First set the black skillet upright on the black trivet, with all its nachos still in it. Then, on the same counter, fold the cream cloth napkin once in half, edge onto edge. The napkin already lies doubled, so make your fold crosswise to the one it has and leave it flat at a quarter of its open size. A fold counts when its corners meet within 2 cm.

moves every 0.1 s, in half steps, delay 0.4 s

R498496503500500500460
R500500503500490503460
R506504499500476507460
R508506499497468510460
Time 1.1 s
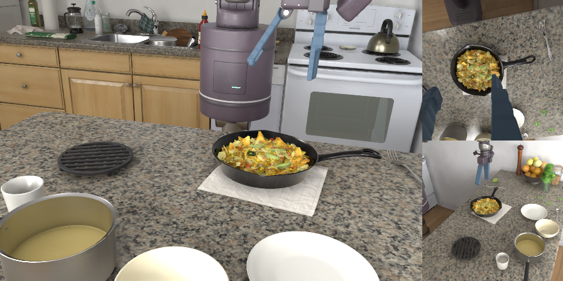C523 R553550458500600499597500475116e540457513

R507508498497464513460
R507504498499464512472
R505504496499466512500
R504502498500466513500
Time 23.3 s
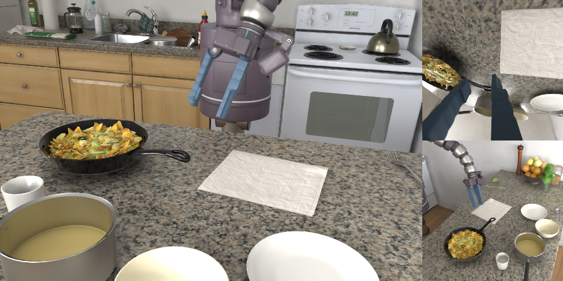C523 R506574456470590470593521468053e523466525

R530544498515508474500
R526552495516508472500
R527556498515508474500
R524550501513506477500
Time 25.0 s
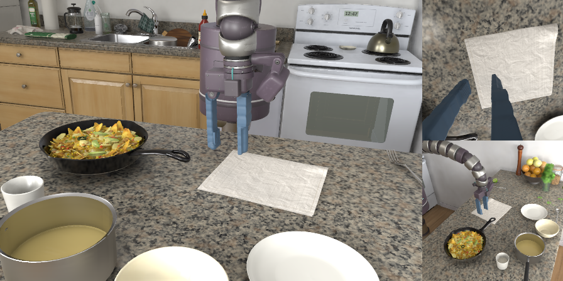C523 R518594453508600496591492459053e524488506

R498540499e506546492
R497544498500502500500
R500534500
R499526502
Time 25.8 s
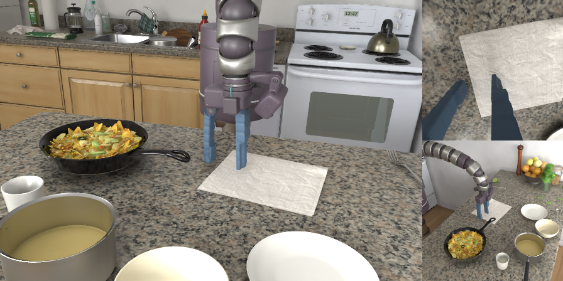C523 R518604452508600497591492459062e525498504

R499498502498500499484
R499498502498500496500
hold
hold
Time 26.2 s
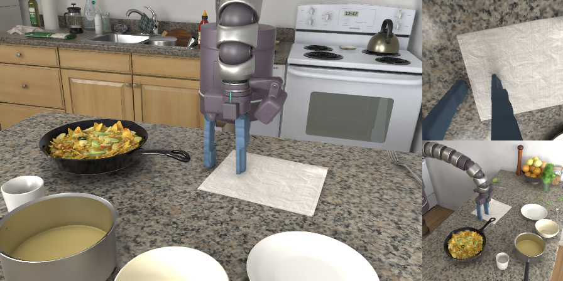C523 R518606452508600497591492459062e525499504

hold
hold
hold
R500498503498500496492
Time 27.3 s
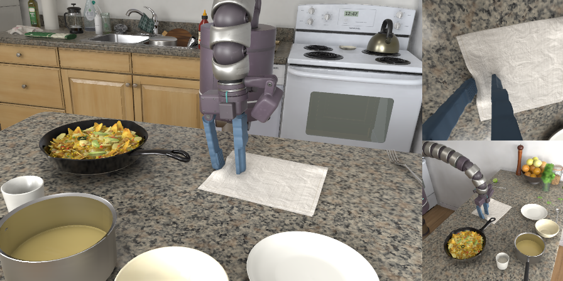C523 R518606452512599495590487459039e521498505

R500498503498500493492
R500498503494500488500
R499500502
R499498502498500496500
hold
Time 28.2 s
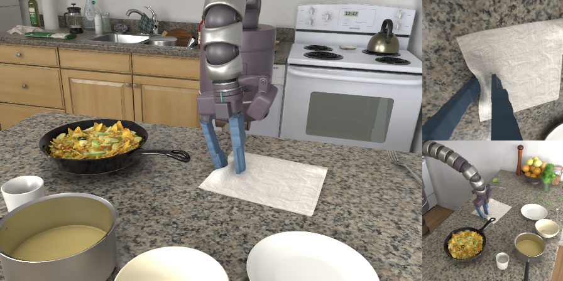C523 R518606452518598492589480459030e517497506

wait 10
R500498500496500492493
R500498500493500487500
R499498502496500489500
R499498502498500496500
hold
hold
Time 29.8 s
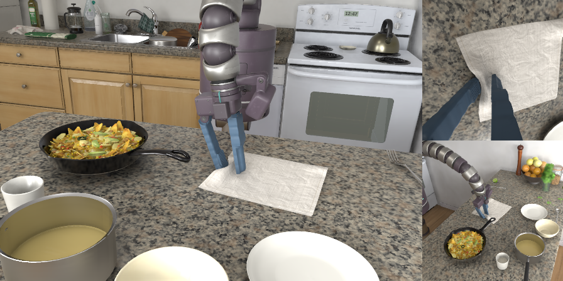C523 R518606452523597489588475460023e513497507

hold
hold
R499498502500500500476
hold
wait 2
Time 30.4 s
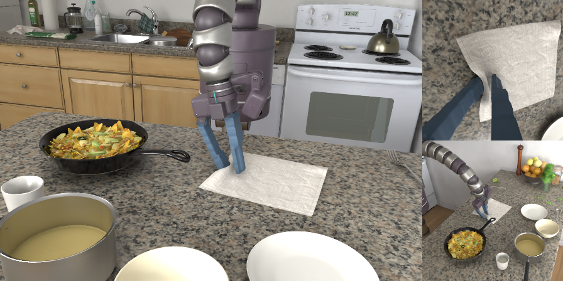C523 R518606452524596489588473460023e512497507

hold
hold
R503492500500500503500
R503478500503500510500
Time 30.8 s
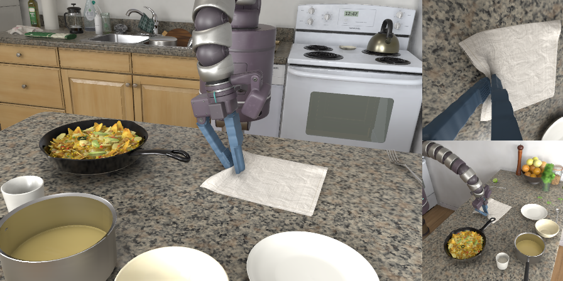C523 R517606452524596489588473460003e512497507

R504466498506500515500
R506462499508500516500
R506466499508500516500
R502468501506500515500
R502474501504500511500
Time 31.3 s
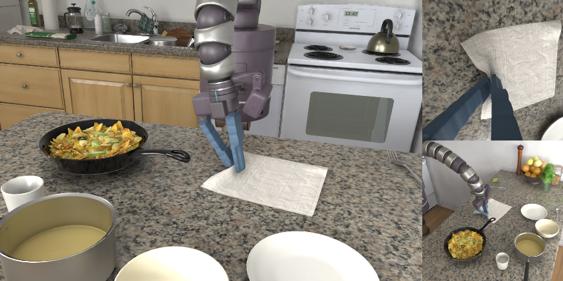C523 R518603452520597490589478460002e516493507

R500484500
R497494500502500501500
hold
hold
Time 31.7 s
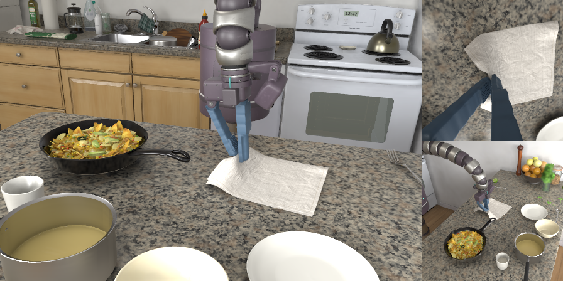C523 R519597451509599495590490459002e524490505

hold
hold
R501498506
hold
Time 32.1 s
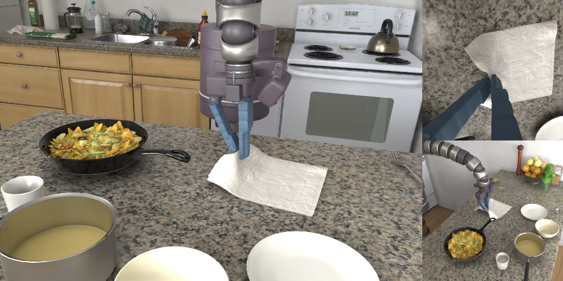C523 R519596451508600496591491458002e524491505

hold
R499496502
hold
hold
hold
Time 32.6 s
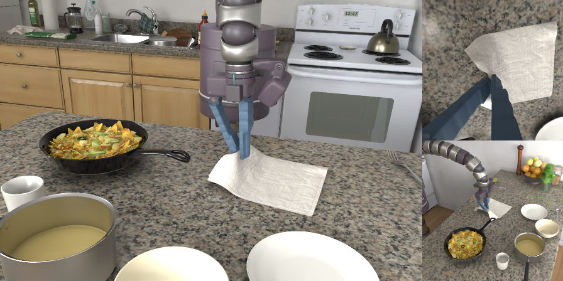C523 R519596451508600496591491459002e524490505

R508488499502500504500e521510496
R518480493502500507500e538514494
R531474489504498511500e551514486
R538468484506498515500
R546474483508500516500
R554486479505502516500
R559498480499506514500e558526487
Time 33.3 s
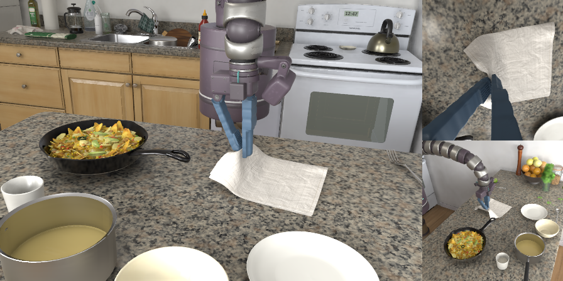C523 R522594450505600498591495458002e530491504

R557508481491510515500e560514498
R553510477485514516500e568522507
R551514479482516517500
R549512482485510513500
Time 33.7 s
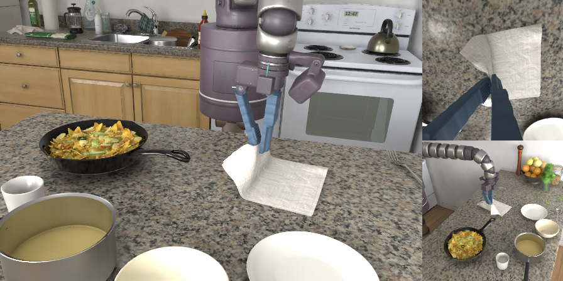C523 R533590445493600502590508458002e545498500

R538520486489502511500
R527530491491496508500e534522506
R522530491492490507500e523510503
R516524492495488504500
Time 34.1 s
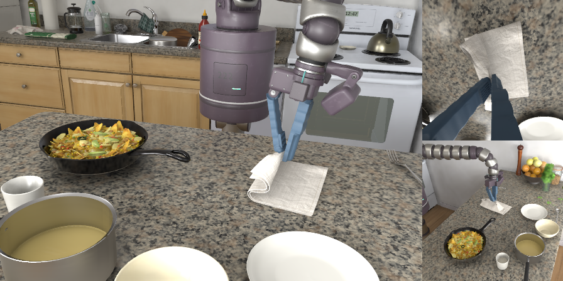C523 R545592441481598494584513448002e559504502

R511520499496492502500
R508504499497496500500
hold
hold
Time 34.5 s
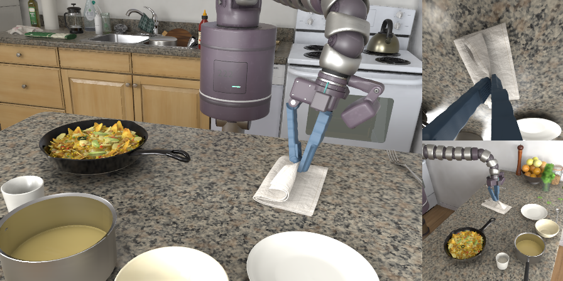C523 R551600438475596488585516450002e565508503

hold
hold
hold
R496496502
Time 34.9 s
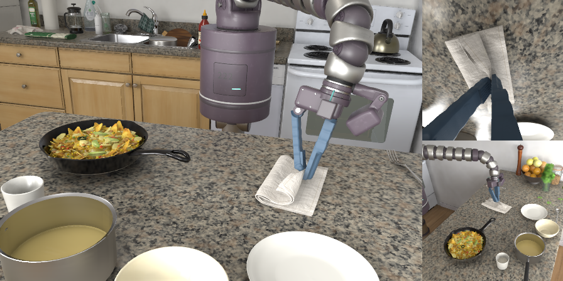C523 R553601437475596486587516453002e566508504

hold
hold
R498496503
hold
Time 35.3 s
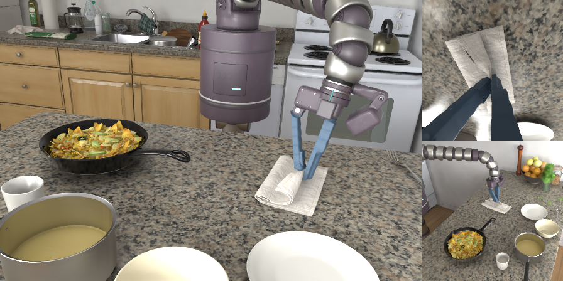C523 R553601437475596486587516453002e566509504

hold
hold
hold
hold
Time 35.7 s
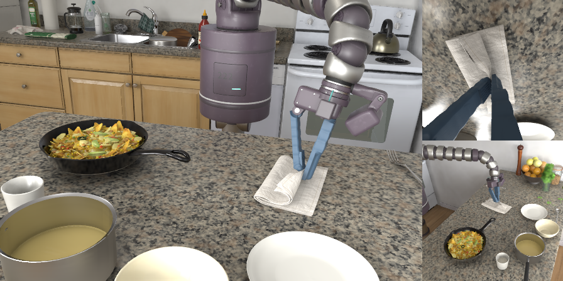C523 R552601437475596486587516453002e566508504

R502498501500496487540
R506498499499492472540
R504496498500492464540
R507494498501492463533
R512494494500492467500
R518494493499494472500
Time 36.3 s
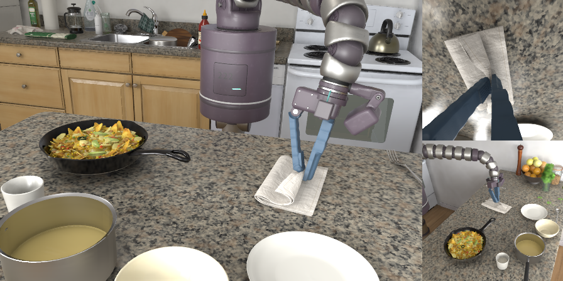C523 R553602437484598486589508455017e560504503

R530494488
R541496483
R553500483496500499500
R554496479492500501500
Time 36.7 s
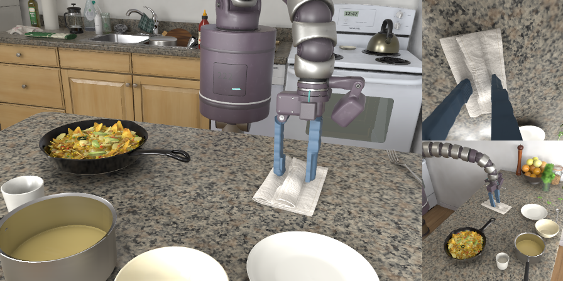C523 R556602436508599486591487460050e546500500

R547476481491500505500
R536452482487500510500
R526430490486502515500e559458522
R518414493487504517500e560450524
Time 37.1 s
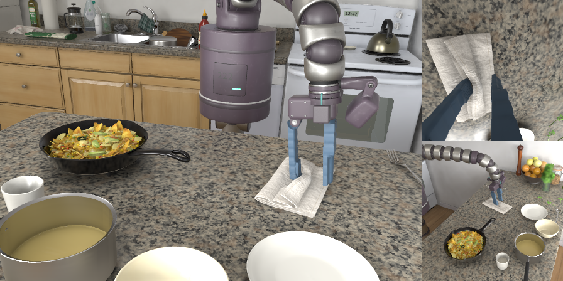C523 R566602431509598483591485461050e552506500

R508426496489504517500
R505444496492502514500
R501468498
hold
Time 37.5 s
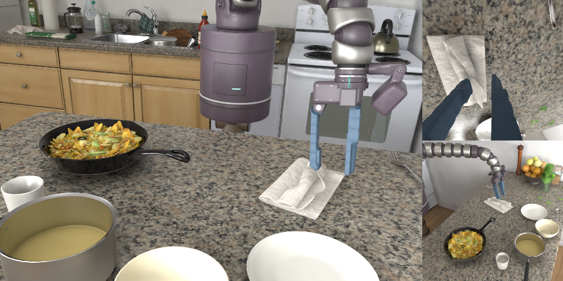C523 R573589428499597475591491461050e564497504

hold
hold
R491500518501502488512
R483506535504504475500
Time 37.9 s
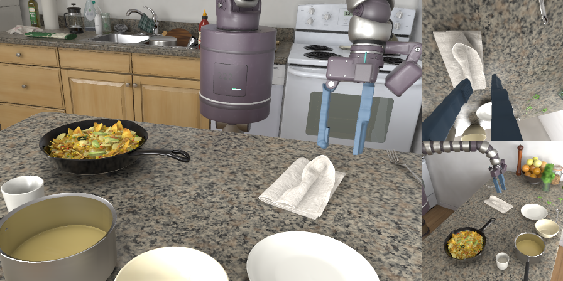C523 R574581427493595471591495460050e568492506

R476504545506506466500
R479504544507508465500
R481504541507508465500
R482506539506506466500
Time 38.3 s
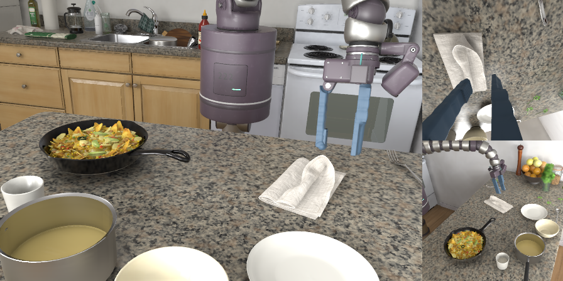C523 R572583431501596472590488459050e562487507

R485510536504506468500
R488516531505504471500
R490528523505502484500
R493536515
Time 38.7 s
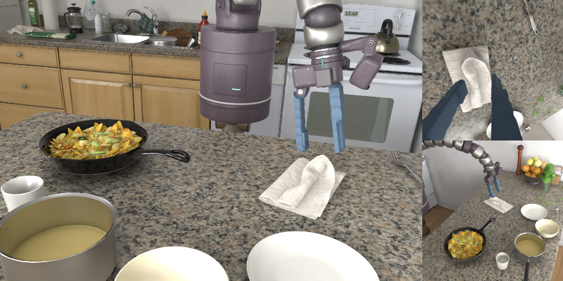C523 R568585439523594475582467453062e544480509

R500540510
R501536506500500500500
R510520497e520528497
R520502490
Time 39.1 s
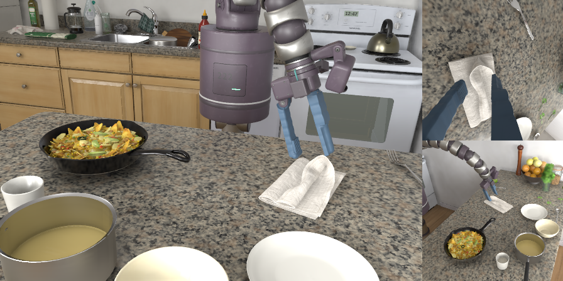C523 R567592444535591477576458450062e535485509

R528492484
R528492484
R529486479
R527490478
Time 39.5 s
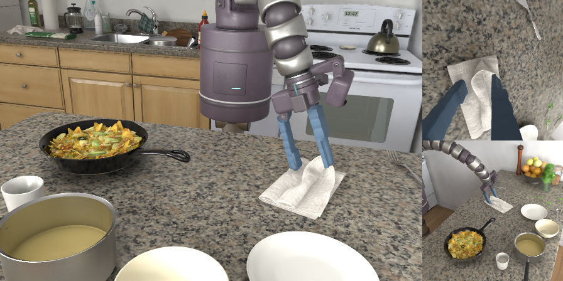C523 R569597443536591477576458450062e538490508

R529496482
R525498484
R513496490
R502496497
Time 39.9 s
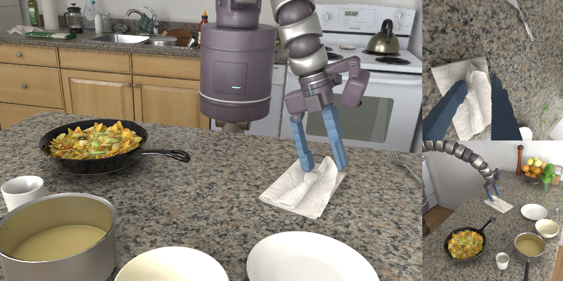C523 R576596438535591477576458450062e544493506

hold
hold
hold
R502484501
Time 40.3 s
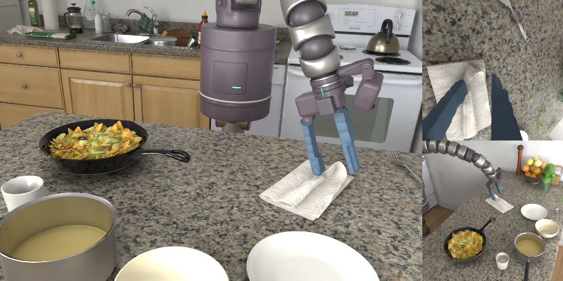C523 R579596435535591477576458450062e548496505

R505474496
R509468492504500505500
R510468487507500510500
R513468483506500512500
R509474485507500513500
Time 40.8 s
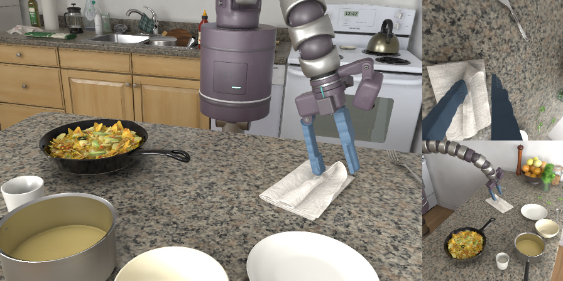C523 R580594435535591477576458450062e548494505

R506480492e511530483
R504494501503500502500e499512489
Re493506492
R498496503
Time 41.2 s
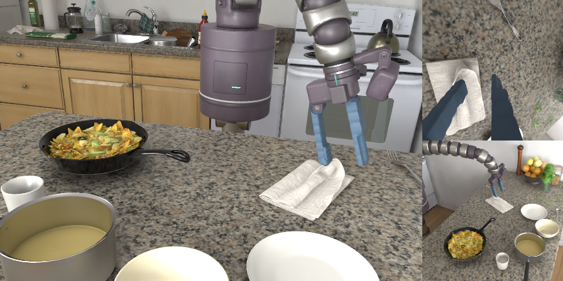C523 R582588432528594481579466448062e554499502

hold
hold
hold
R482506514501504511504
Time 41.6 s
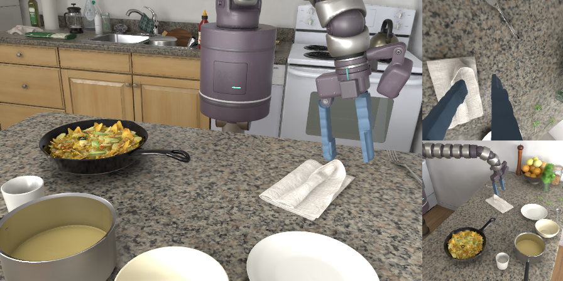C523 R583587431525595483580469448062e554500501

R467516523502508524500
R464518530501510528500
R461518528501510531500
R463520525502510530500e552530515
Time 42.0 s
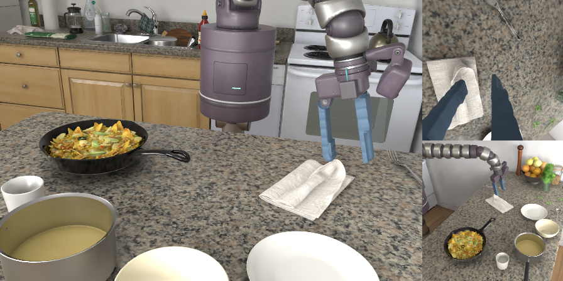C523 R582587431525595483579470447062e555498501

R471526521506510525500e542556507
R480536513508506516500
R490546507510502507500e492602481
R497546508509500502500e476586479
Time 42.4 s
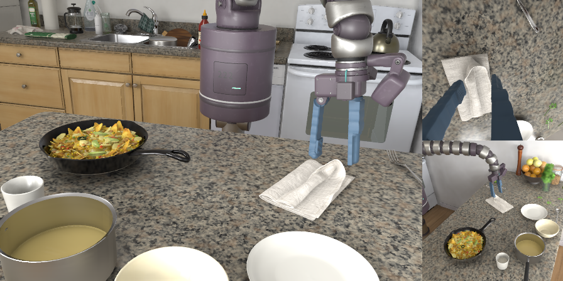C523 R575592436504599484580487441066e565498505

R501530508506500499500e467554480
R501514506e476530489
R497518508e484524495
R498510506e493514500
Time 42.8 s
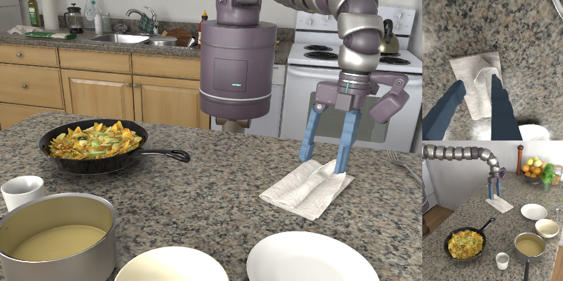C523 R571601438493599490578499438066e565514502

R495502506e496512499
Re496510499
R498504506
hold
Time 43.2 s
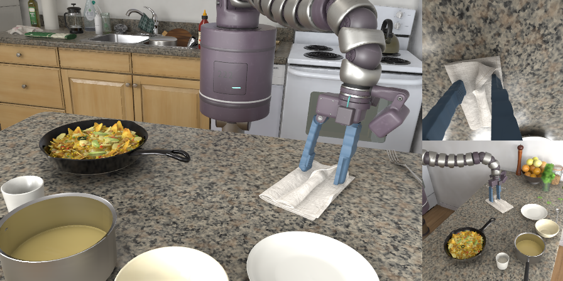C523 R572605439493599491578500438066e562519501

R496504505
hold
hold
hold
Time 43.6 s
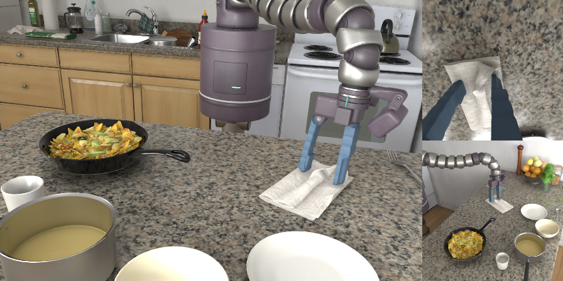C523 R572605439494599491578500438066e561520501

hold
R496504505500500500482
hold
hold
hold
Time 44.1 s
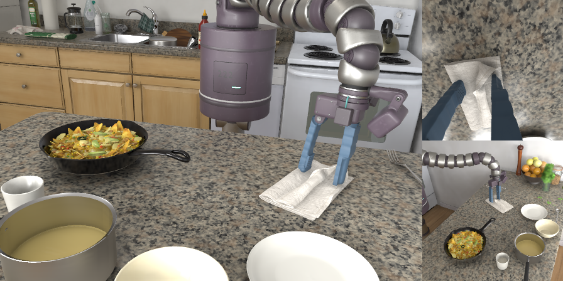C523 R572605439494599492578500438066e561519501

hold
hold
R498502506500500500486
hold
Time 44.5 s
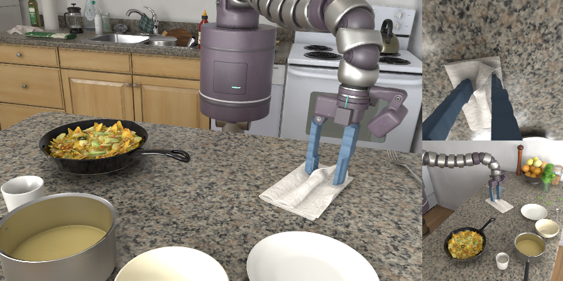C523 R572605439494599492578500438048e561519501

R496504505
hold
hold
hold
hold
